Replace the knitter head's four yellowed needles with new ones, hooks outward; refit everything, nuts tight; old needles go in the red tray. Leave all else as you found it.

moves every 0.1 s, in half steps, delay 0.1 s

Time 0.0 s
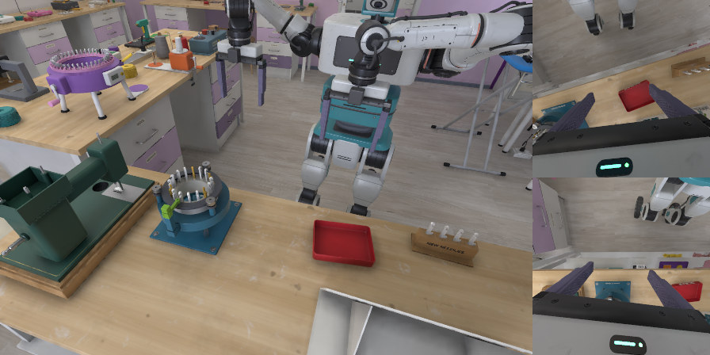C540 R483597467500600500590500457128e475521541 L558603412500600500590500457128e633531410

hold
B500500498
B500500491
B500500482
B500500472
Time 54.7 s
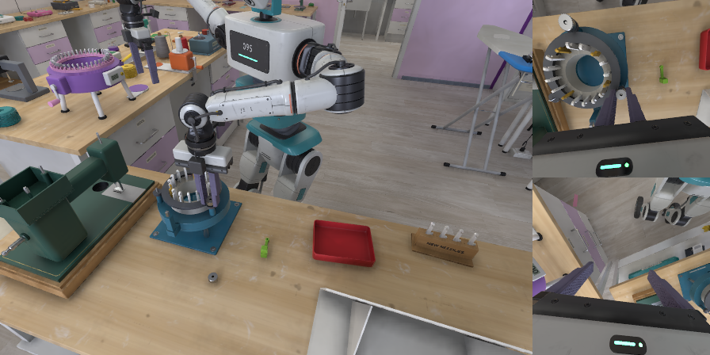C540 R390597515500600500566500425128e413521586 L465633383500600500600500495022e539552384

L500502502500398500500
L500502502500398500500e498492502
L500502502500398500500
L500502502500398500500
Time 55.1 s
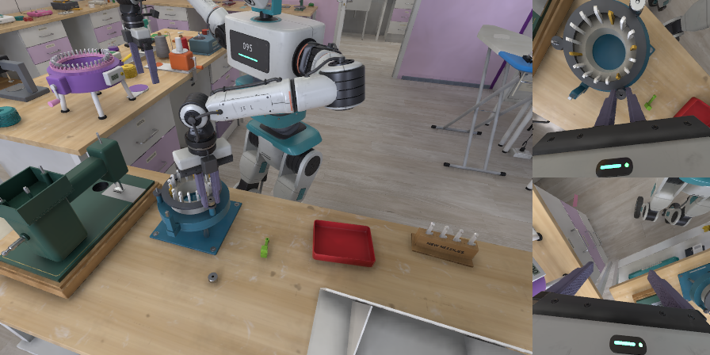C540 R390597515500600500566500425128e413522586 L465633383500600500574500567022e539551385

L498502502500404500510e494494501
L498502502500440500508
L498502502500480500500
hold
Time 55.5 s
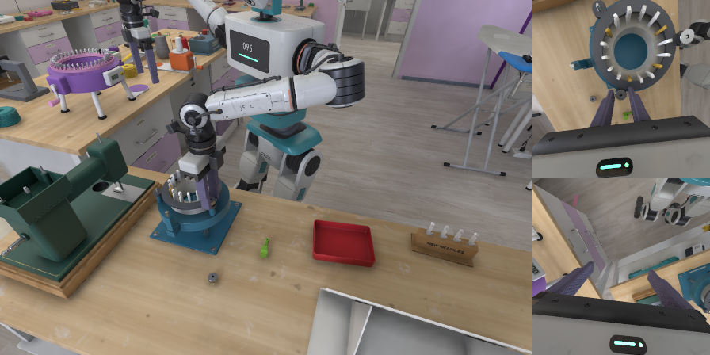C540 R390597515500600500566500425128e413521586 L465633383500600500536500593032e539550385

L500500500500508500500
L500500500500544500500
L500500498500582500500
L500500498500600500500e502502500
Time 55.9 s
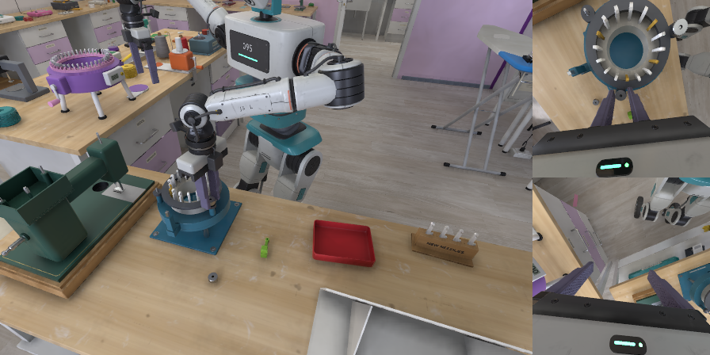C540 R390597515500600500566500425128e413521586 L465633383500600500557500582030e539551385

L502500500500602500500
L500498502500602500500
L500500500500602500500e498506498
L500500500500602500500
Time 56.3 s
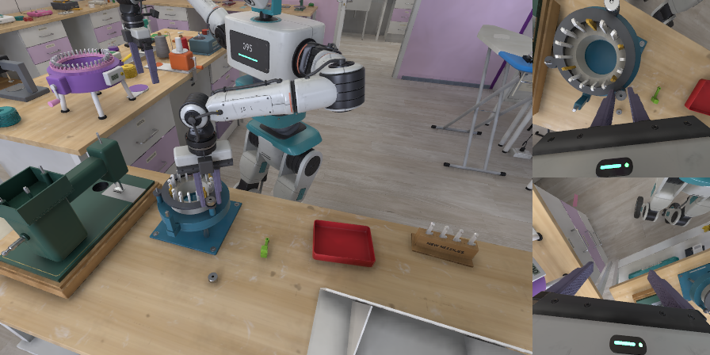C540 R390597515500600500566500425128e413521586 L465633383500600500600500509030e539552384

L500500500500602500500
L500500500500604500500e500504500
L500500500500604500500
L500500500500602500500
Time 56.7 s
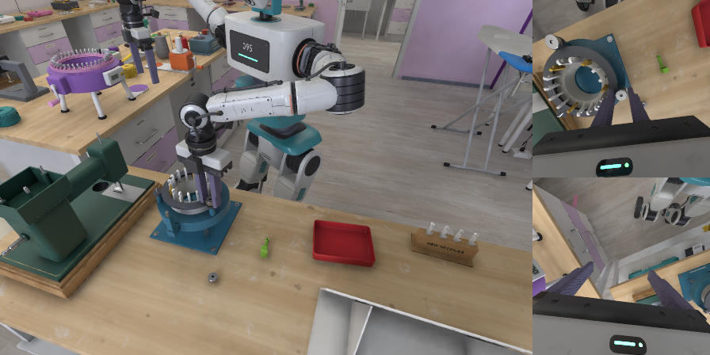C540 R390597515500600500566500425128e413522586 L465633383500600500576500435030e540554384

L500502500500602500500e502500500
L500500500500602500500
L500498500498602500500
L500500500498602500500
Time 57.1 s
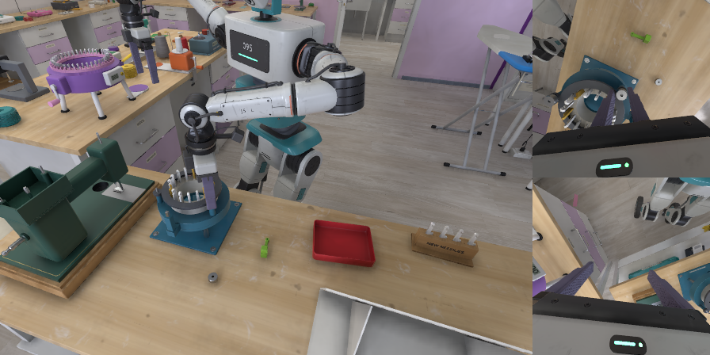C540 R390597515500600500566500425128e413521586 L465633383500600500509500400030e540555384

L500502500500602500500e500500500
L500500500500602500500
L500498500500602500500
L500500500500602500500
